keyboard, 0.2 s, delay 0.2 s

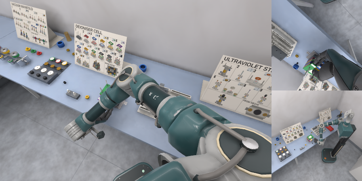R -147 625 331, 42 -1 91, 7 100 -3, 18, tips 14 30 124, 23 64 125, 6 64 125, -10 41 61, -22 40 55. Base. Head -27 55. Camera 718, 0 82 57, 100 0 0

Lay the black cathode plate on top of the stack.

> x1 ring 0 0 2 little 1 0 1
